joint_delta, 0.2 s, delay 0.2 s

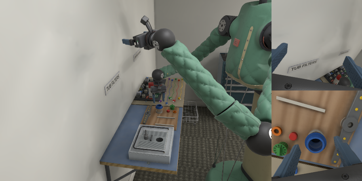R joints 10 51 -30 120 -129 94 -53, 562 -336 117, 0 5 -100, 100 8 0, 66. L joints 50 40 -26 114 -85 48 -10, 781 114 699, 38 -92 -7, -91 -39 13, 110. Torso joints 826. Camera 936 1116 884, -12 -90 -41, -98 17 -7

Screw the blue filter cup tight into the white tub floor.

R489524492498485487478500 L500500500499500500500500
